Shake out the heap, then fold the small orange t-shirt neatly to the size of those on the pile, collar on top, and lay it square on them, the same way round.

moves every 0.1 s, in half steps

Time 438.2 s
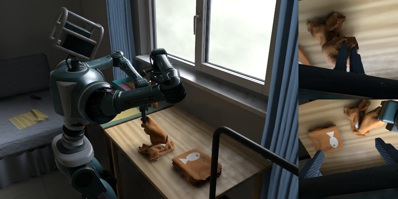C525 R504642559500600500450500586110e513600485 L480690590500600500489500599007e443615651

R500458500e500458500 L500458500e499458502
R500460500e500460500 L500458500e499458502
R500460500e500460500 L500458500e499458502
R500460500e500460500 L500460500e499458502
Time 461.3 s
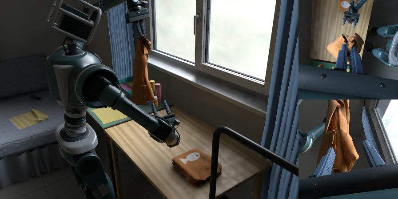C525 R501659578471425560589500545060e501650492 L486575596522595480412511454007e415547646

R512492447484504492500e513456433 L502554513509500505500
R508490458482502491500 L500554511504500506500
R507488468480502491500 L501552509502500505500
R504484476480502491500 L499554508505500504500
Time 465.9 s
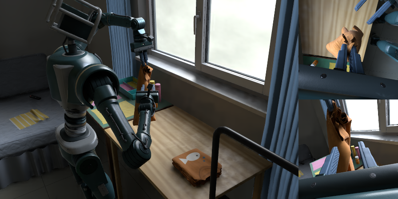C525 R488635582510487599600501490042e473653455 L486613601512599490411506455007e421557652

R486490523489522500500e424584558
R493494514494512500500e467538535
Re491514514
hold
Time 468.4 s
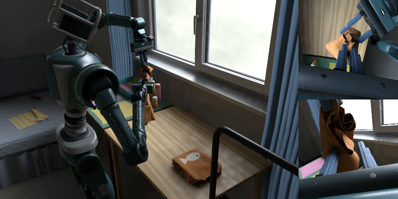C525 R487632601520492598598500480042e473668480 L486613601512599490411506455007e421557652

hold
hold
hold
hold
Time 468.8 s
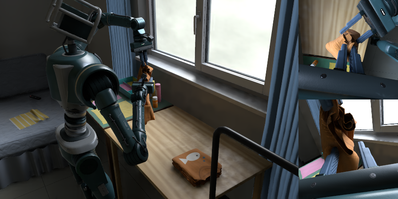C525 R487632601520492598598500480042e473668480 L486613601512599490411506455007e421557652

hold
hold
hold
hold
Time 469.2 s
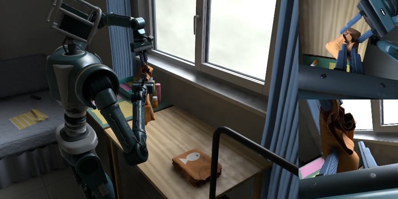C525 R487632601520492598598500480042e473668480 L486613601512599490411506455007e421557652

hold
hold
hold
hold
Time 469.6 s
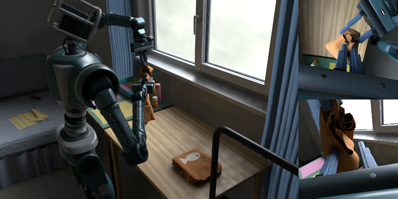C525 R487632601520492598598500480042e473668480 L486613601512599490411506455007e421557652

hold
R500500500500500500460
R500500500500500500460
R500500500500500500464
hold
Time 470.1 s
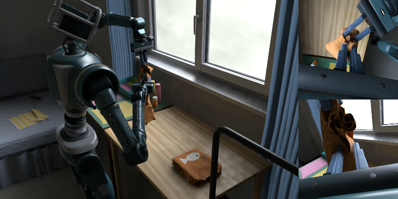C525 R487632601520492598598500480018e473668480 L486613601512599490411506455007e421557652

hold
hold
hold
hold
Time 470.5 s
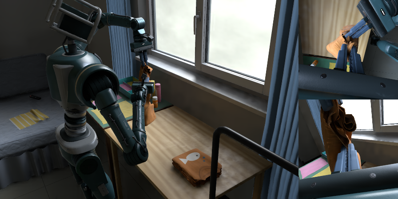C525 R487632601520492598598500480002e473668480 L486613601512599490411506455007e421557652

hold
hold
hold
hold
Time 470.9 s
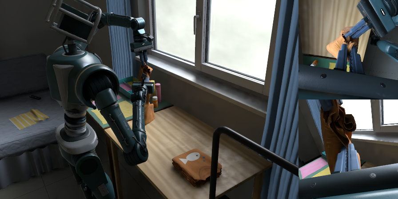C525 R487632601520492598598500480002e473668480 L486613601512599490411506455007e421557652

hold
hold
hold
hold
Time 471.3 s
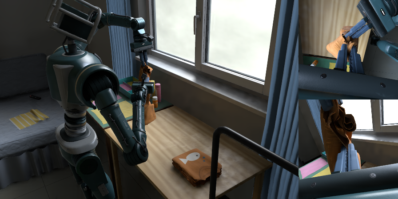C525 R487632601520492598598500480002e473668480 L486613601512599490411506455007e421557652

hold
hold
hold
hold
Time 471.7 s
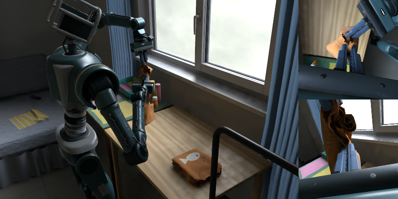C525 R487632601520492598598500480002e473668480 L486613601512599490411506455007e421557652

hold
hold
hold
hold
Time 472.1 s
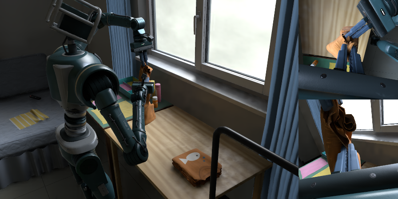C525 R487632601520492598598500480002e473668480 L486613601512599490411506455007e421557652

hold
L500500500500500500540
L500500500500500500540
L500500500500500500540
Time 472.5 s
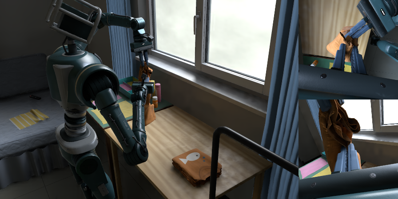C525 R487632601520492598598500480002e473668480 L486613601512599490411506456017e421557652

L500500500500500500539
hold
hold
hold
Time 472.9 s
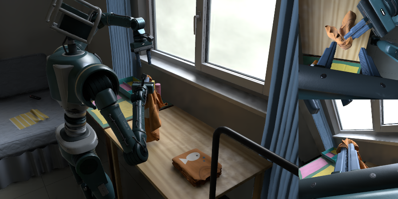C525 R487633601520492598598500480002e473668480 L486613601512599490411506456053e421557652

hold
hold
hold
L499498504
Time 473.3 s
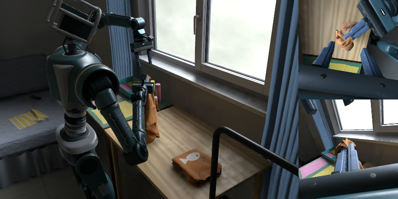C525 R487632601520492598598500480002e473668480 L486613601512599490411506456056e421557652

L493494513502504501500
L489488526503508499500
L485484535503512499500e471498517
L481480542501516498500
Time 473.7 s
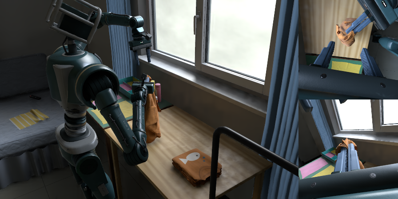C525 R487633601520492598598500480002e473669480 L484610606512599491409507460056e417557655

L479478548503518499500
L478478551503520499500
R502500501500498500500 L478480551503522499500
R503500499498494499500e527478488 L478486551503524497500
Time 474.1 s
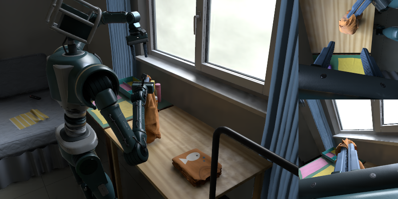C525 R487632601520492598598500480002e474668480 L479606616512599490404509474056e410559661

R503500499498492499500e542468483 L481492548502526494500
R503500499498490499500e546464482 L482498545501530492500
R503500499496488499500 L483504543500534489500
R503498497496486499500 L485506543498536487500
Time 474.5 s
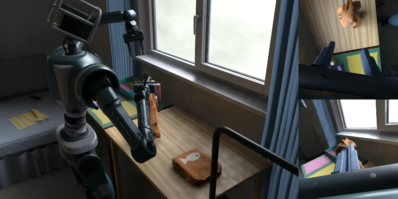C525 R488633601513494599599499487002e483661476 L475605626515598488401515495056e402564667

R503498497496486499500e553446481 L485510541497538484500
R505500498494484500500 L484512539497536484500
R505498498494482500500 L485516537498536487500
R503498497494480500500 L485518535498538487500e464532519
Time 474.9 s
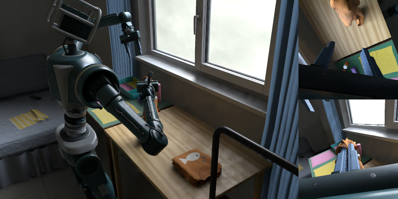C525 R489632601501498600600499499002e494649472 L472608634522596481406526521056e393573673

R503498497494480498500 L486520533496538486500e462532516
R503496497494480498500 L487520531496538486500
R503494499492480497500 L488522528498536487500
R503494499492478497500 L489522526498536487500
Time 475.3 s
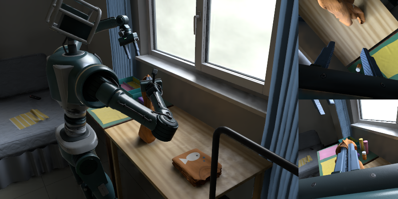C525 R489632600487502599599498513002e505631471 L469612641526593473418536545056e386580676

R501494496494478500500 L490524522496538486500
R503494497494480500500 L491524520496538486500
R503494499492480497500 L491524518499538485500
R501492498492478497500 L490524516499536485500
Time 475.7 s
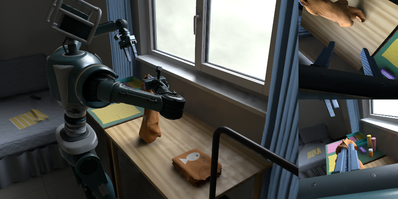C525 R490631599472507596596498528002e511610474 L467617645526590464437544564056e381586678

R499492497492478497500 L492524512497536484500
R499492497492480497500 L495524509497536484500
R501492498494480500500 L497524508499532478500e480516502
R500492500492480499500 L497524508501530473500
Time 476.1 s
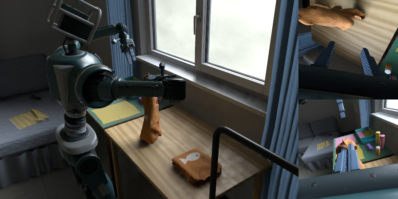C525 R490629599459512590591499542002e513597479 L466622647528585456462552576056e378591679

R500490500487486495500 L495524507502528471500
R502488501484494490500e495432521 L498526506501528473500
R504484501482496490500e491430520 L499528504501528473500
R504478501482496490500e487430519 L499530504500528470500
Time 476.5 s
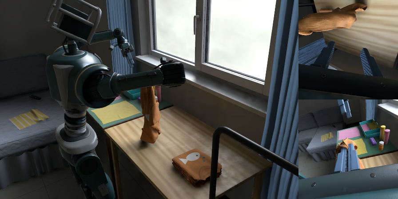C525 R491627599453523585588500548002e513584483 L465628648535579450489556582056e372595679

R502474501481496489500 L498530506500528470500
R501468503481498489500 L496530505502528471500
R501466503481498489500e476438515 L497530503502528471500
R504464501482498490500e477448511 L499530502500528470500
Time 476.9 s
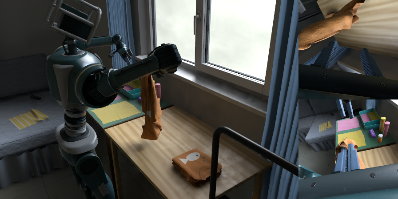C525 R491620599454539580587500550002e508569487 L465634649540571443518555582056e368600679

R504464501482496490500e476450513 L499530502499528472500
R501464503482496490500e473450516 L497530501502526471500
R499464502481496489500e473454516 L497528501502526471500
R499464502482498490500e473458516 L498526499502528471500
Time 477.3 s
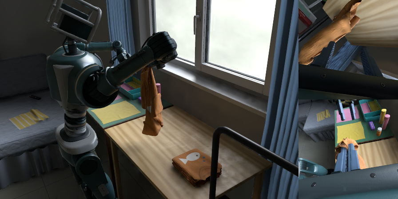C525 R492613599456552573585500552002e503559490 L464641650543563435545548575056e367603678

R501464503482500490500e476462515 L501526498500526470500
R501468503482500490500e478466515 L501528496499522468500
R501468503482500490500e477468517 L503524499497516465500
R499468502481502489500e477472517 L503522499496512463500
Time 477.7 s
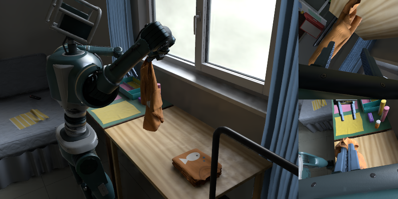C525 R492606600460565565585500553002e498551493 L465646649545552427566535566056e367606678

R501468504482502490500e479476518 L501520498496510465500
R501468504482502490500e483480519 L501520498496508465500
R501472504484500490500e487484519 L501518498496508469500
R499474504484500490500e489486519 L503516499497508471500
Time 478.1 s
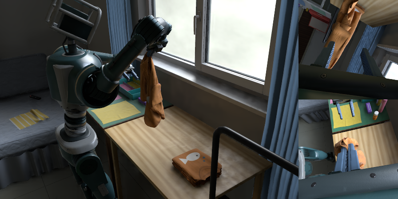C525 R492599601466575556586500551002e494547497 L465650649551538423577519561056e366610678

R501476503486502491500e490488518 L503512499497508473500
R499478504487502493500e490490518 L501512498495508477500
R499480504491502495500e490492516 L499510497497506480500e505524498
R499482502491500495500e493494514 L501510498498506482500e501526496
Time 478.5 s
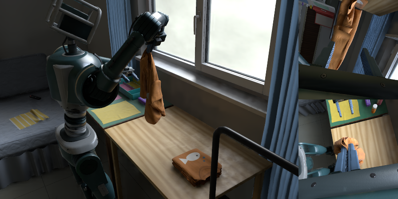C525 R492595601471582550586500550002e492544501 L465653649553526419583506556056e368614678

R500486500493500495500e498496512 L499508497499504485500e501524496
R501490503495500496500e500498511 L500506500498504489500e501520496
R499494502496500499500e500500506 L500504500498502493500
R500498500
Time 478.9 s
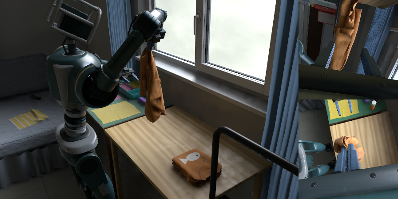C525 R492592602473585546586500550002e491544503 L465654648552521417585500553056e368618677

hold
hold
hold
hold
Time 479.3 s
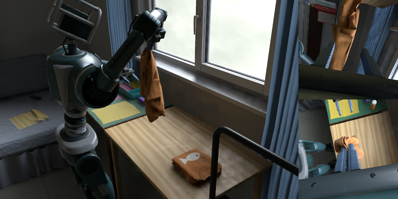C525 R492592602473585546586500550002e491544503 L465654648552521417584500553056e368618677

hold
hold
hold
hold
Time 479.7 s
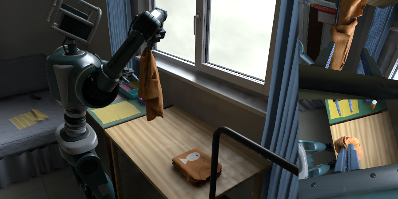C525 R492592602473585546586500550002e491544503 L465654648552521417584500554056e368618677

hold
hold
hold
hold
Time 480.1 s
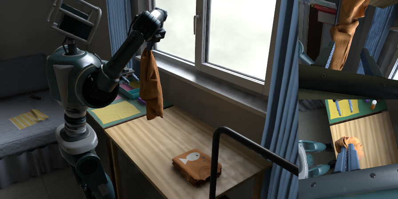C525 R492592602473585546586500550002e491544503 L465654648552521417584500554056e368618677

hold
hold
hold
hold
